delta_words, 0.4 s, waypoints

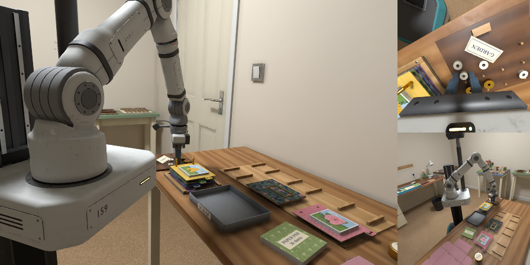R -71 342 981, 0 100 1, -13 -1 99, 25. Base. Camera 363, 1 22 98, 100 -4 0

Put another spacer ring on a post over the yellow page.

R down 3 tipaway 0 close 14 B500500500
